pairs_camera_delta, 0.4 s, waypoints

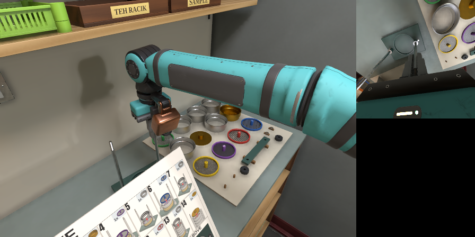R -74 45 651, 4 83 56, 84 -33 42, 10. Base. Camera 1407, -3 -83 -56

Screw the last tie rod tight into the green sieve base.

position x=+13 y=+1 z=+9 rotation rx=+0.0 ry=+0.0 rz=+0.0 grip=-10 | base forward=+0 left=+0 turn_left=+0.0
